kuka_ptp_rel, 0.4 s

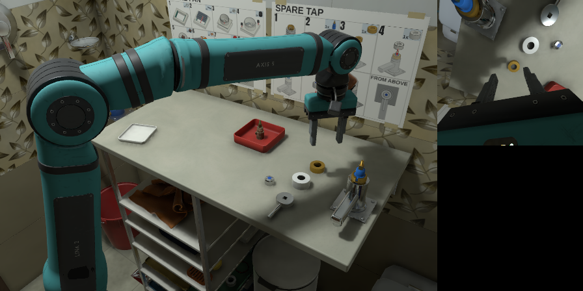R joints 46 7 91 0 82 -70, 529 -486 114, 0 0 -100, -40 92 0, 55. Camera -261 -525 629, 76 32 -56, 34 -94 -7

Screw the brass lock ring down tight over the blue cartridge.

PTP_REL {A1 -1.11, A2 0.77, A3 4.02, A4 0.09, A5 -4.65, A6 -8.67}
